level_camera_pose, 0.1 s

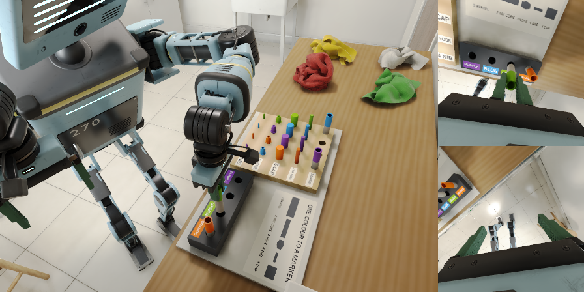R -336 412 303, 0 100 0, -75 0 -66, 110. L -52 553 410, 0 100 0, -42 0 -91, 20. Base. Camera 702, -6 70 71, 100 9 0
R416603326500600500425500434110 L487638353500600500458500409020 B500500500

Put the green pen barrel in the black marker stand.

L487640353500600500458500409000
